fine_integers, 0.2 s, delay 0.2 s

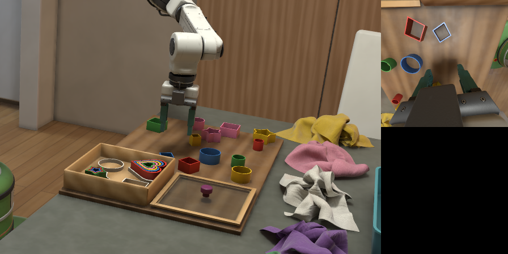R 714 20 87, 0 0 -100, -95 -32 0, 63. Base. Camera 1384 -1466 643, -37 87 -32, 90 42 11
71403,2014,8741,25495,-18317,71,6278,0,0,0

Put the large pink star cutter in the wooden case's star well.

73373,13383,8720,26057,-17483,70,6278,4,6,4
